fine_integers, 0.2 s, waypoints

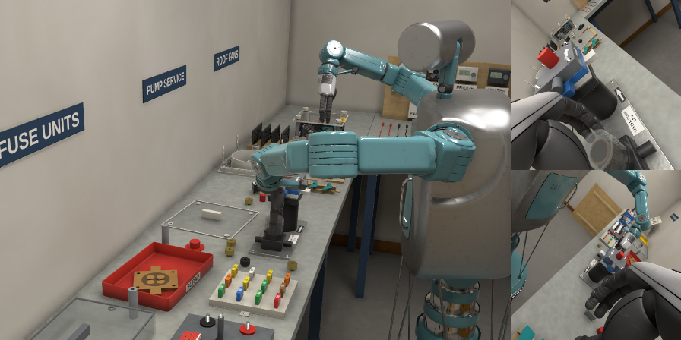R 433 -361 253, 0 0 -100, 0 100 0, 34, tips 15 22 124, 24 71 125, 6 71 125. L 480 138 81, 0 1 -100, -15 99 1, 51, tips 15 -14 124, 24 -80 125, 6 -80 125. Base. Camera 184 1537 699, 23 -92 -32, -97 -26 4
43253,-36115,25323,78,31386,11,3372,1477,2222,12445,2406,7088,12533,634,7099,12526,47981,13845,8149,2303,-31329,-111,5143,1503,-1366,12446,2412,-7984,12535,611,-8034,12536,0,0,0

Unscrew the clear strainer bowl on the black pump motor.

43276,-36103,25315,75,31392,11,3372,1493,2170,12447,2403,7093,12531,629,7071,12523,47917,13785,8119,-4082,-31161,-113,5109,1491,-1365,12447,2414,-7976,12537,612,-8089,12510,-2,10,0
